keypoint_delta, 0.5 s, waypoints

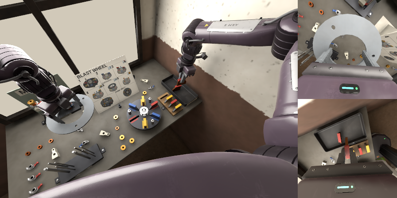R 192 519 492, 0 100 -1, 33 -1 -94, 13. L -356 488 260, 0 100 0, 41 0 91, 96. Base. Camera 1478, 0 83 56, 100 0 0

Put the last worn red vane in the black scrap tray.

R509593507506499489498500513 L500497500505501512494501487 B500500500
